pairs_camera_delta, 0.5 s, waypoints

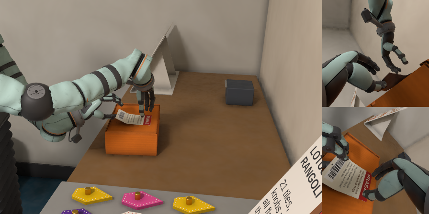R -49 11 1138, -2 92 38, 32 -36 88, 37, tips 13 14 104, 18 64 106, 4 64 105. L -138 8 1146, 86 19 48, -30 94 17, 27, tips 13 -19 105, 17 -59 105, 4 -59 106. Base. Camera 556, 2 -92 -38

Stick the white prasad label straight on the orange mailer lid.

R: position x=-7 y=+25 z=+18 rotation rx=+0.1 ry=-1.4 rz=-1.0 grip=+1 thumb thumb_x=+0 thumb_y=-1 thumb_z=+0 index index_x=+0 index_y=+0 index_z=+0 middle middle_x=+0 middle_y=-1 middle_z=+0 | L: position x=+0 y=+0 z=+0 grip=-1 thumb thumb_x=+0 thumb_y=-1 thumb_z=-1 index index_x=+0 index_y=+0 index_z=+0 middle middle_x=+0 middle_y=+0 middle_z=+0 | base forward=+0 left=+0 turn_left=+0.0
